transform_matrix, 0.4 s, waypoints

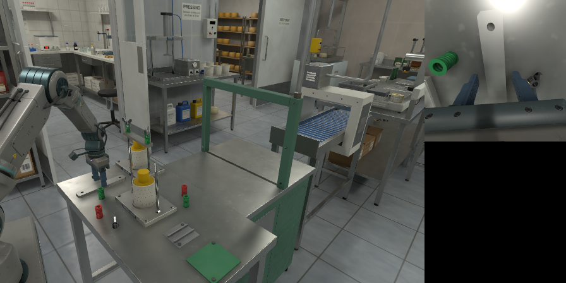R 419 457 33, 0 0 -100, -20 98 0, 56. Base. Camera 196 -613 663, 55 73 -40, 81 -59 4
matrix: -0.979 -0.203 -0.002 0.419 -0.203 0.979 -0.001 0.457 0.002 -0.001 -1.000 0.033; gripper: 0.056
base: 0.000 0.000 0.000

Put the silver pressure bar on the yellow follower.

matrix: -0.979 -0.204 0.000 0.421 -0.204 0.979 0.001 0.458 -0.001 0.001 -1.000 0.015
